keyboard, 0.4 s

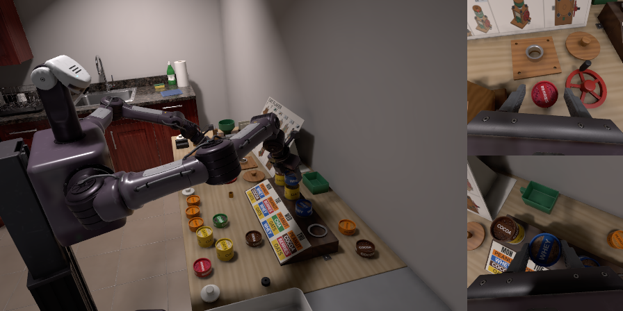R 178 586 966, 36 87 35, 69 0 -72, 55. L -116 677 1315, 65 76 -2, -3 0 -100, 71. Base. Camera 735, -3 45 89, 100 7 0

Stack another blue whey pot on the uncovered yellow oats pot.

R> s2 x5 L> d1 r1 s1
